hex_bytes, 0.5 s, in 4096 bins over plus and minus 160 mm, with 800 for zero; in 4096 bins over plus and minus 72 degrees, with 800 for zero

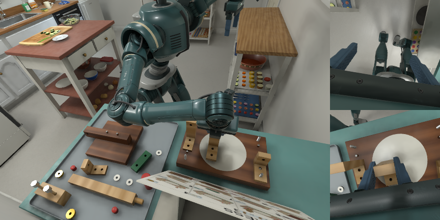R 132 480 360, 14 92 37, 95 -1 -32, 35. L 296 327 862, 0 100 0, -55 0 -83, 110. Base. Camera 613, -7 70 71, 100 10 0

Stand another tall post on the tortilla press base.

7CE805873800800800FFF800800800800800800000800800800
